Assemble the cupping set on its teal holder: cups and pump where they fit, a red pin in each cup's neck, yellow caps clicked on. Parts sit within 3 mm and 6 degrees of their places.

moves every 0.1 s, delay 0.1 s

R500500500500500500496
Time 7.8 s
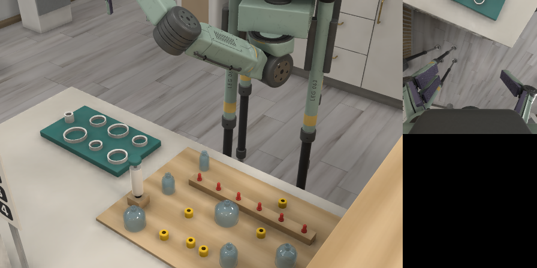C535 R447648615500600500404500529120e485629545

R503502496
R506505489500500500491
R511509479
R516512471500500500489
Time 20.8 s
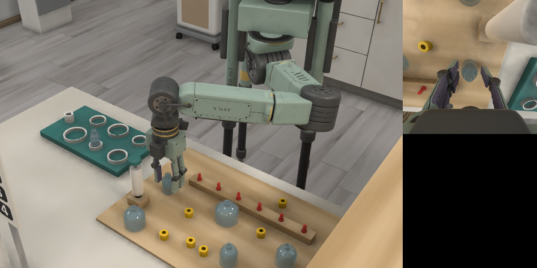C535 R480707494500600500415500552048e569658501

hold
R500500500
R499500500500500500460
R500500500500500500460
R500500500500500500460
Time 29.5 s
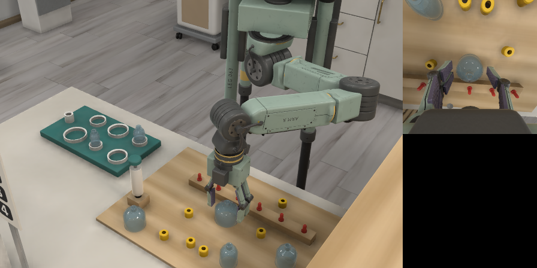C535 R516706468500600500415500552072e594657510

hold
hold
hold
R500500500500500500460
R500500500500500500460
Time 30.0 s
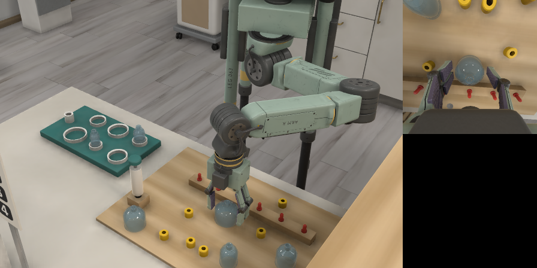C535 R516708468500600500415500552072e595658510

R500500500500500500460
R500500500500500500460
R500500500500500500460
R500500500500500500490
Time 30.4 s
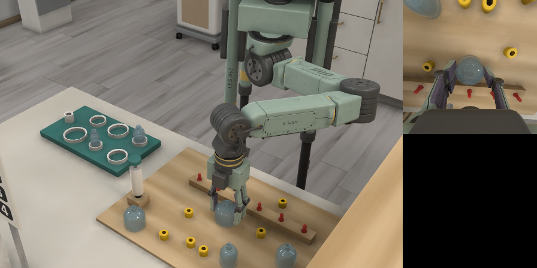C535 R516708468500600500415500552056e595658510

R500500500500500500490
R500500500500500500490
hold
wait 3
R499492501
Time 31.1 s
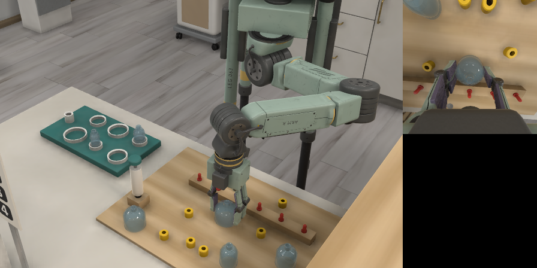C535 R516708468500600500415500552056e595658510

R496483503
R485477512
R473478520
R462481528
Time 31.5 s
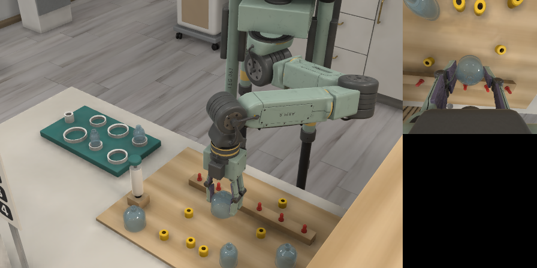C535 R512701471500600500415500552056e593655510

R458485532
R455488535
R454490535
R453490535
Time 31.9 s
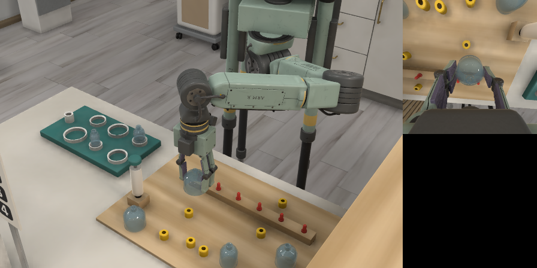C535 R497696483501600500415501552056e582650507

R453490535
R454490535
R454490535
R455491534
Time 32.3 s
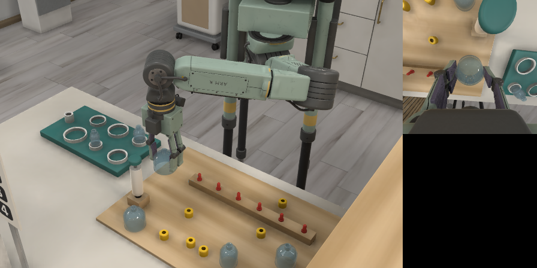C535 R476691499501600500415501552056e566645503

R454491535
R454490535e454488504
R454490535e454488507
R454490535e451489510
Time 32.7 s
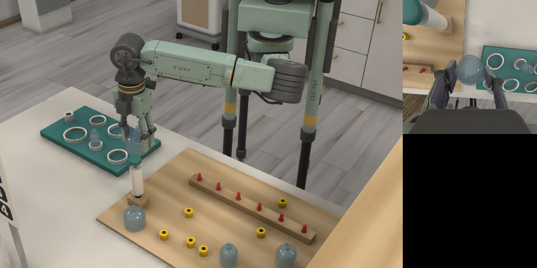C535 R457687513501600500415501552056e548641504

R454491535
R454491534
R454490535
R455490534
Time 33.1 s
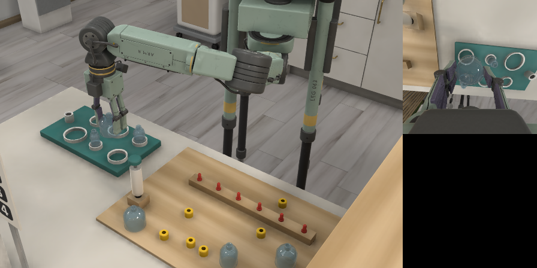C535 R438684527501600500415501552056e527638509

R455492535
R455499534
R456508533
R462523528
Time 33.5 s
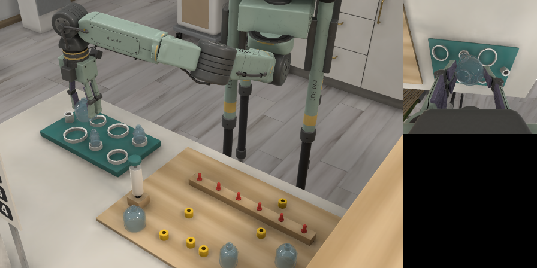C535 R420682541501600500415501552056e508637518

R471536521
R484538511
R492533505
R498523501
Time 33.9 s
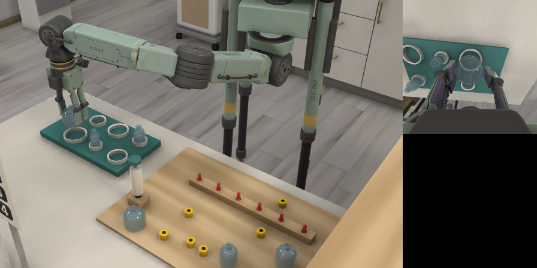C535 R409695549501600500415501552056e495643524

R501515499
R501507499
hold
R500500500
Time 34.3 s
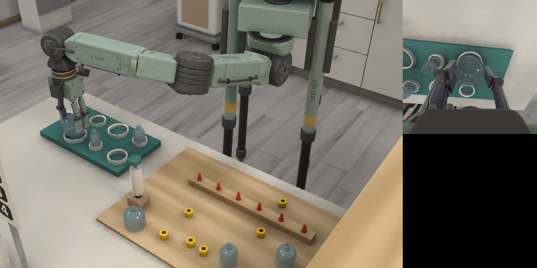C535 R409700549500600500415500552056e495646523

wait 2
R500503500
R500507500
R500509500
R500510500
R500508500
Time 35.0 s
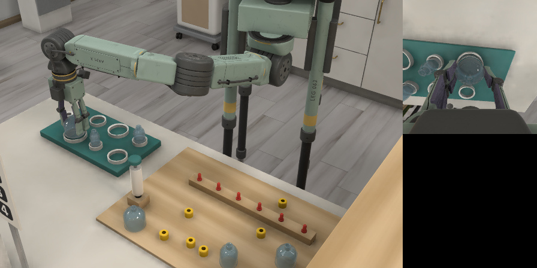C535 R409702549500600500415500552056e495647522

R500507500
R500504500
hold
hold
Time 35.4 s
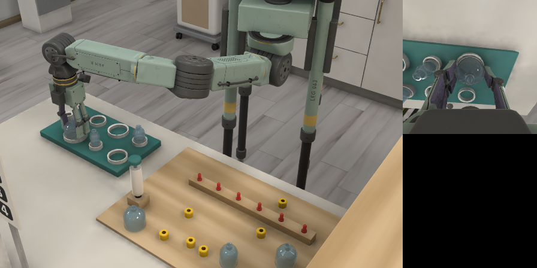C535 R409705549500600500415500552056e495649522

R500500500500500500516
hold
hold
R500500500
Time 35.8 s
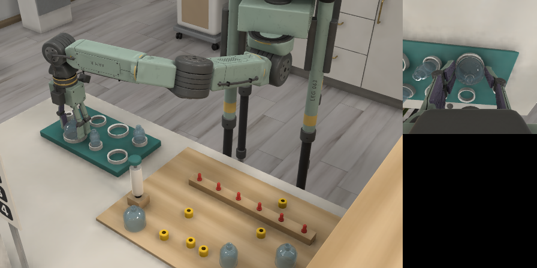C535 R409705549500600500415500552062e495649522

hold
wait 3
R500491500
R500481499
R501467496
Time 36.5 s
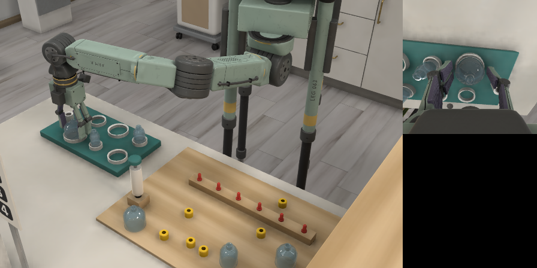C535 R409704549500600500415500552072e495648522

R504463490500500500497
R511469473
R518481456500501500494e525490486
R521492445
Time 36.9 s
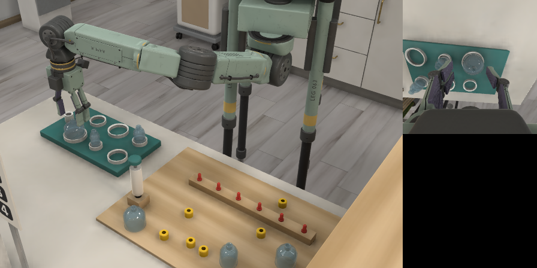C535 R411691545500600500415500553069e498643522

R522497443500501500500
R522501444500501499500
R522502445500502499500
R522501445500502500500
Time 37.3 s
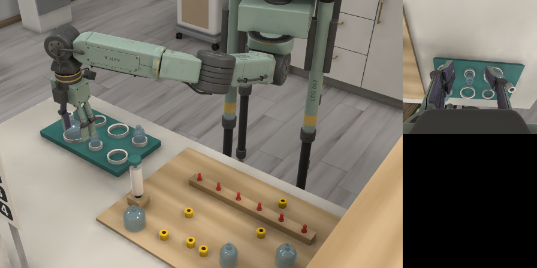C535 R420689522500600500416500554066e509642515

R522500446
R523501445499501500500
R524502445499502500500
R526502446
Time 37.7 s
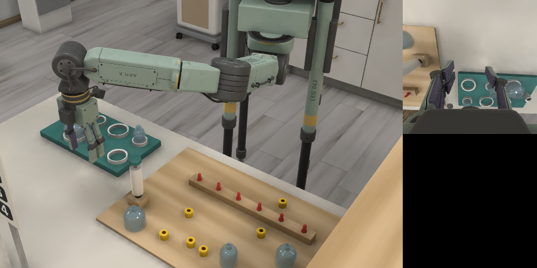C535 R429689500500600500417500556066e517644509

R528501447500502500500
R530500450
R533501453
R540502461499501499500
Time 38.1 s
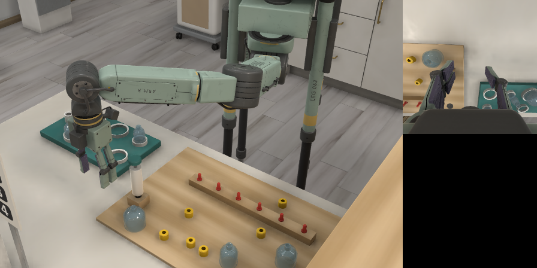C535 R440690478500600501419499558066e524646506

R545503470
R541506482500502500500
R530510490
R517512496
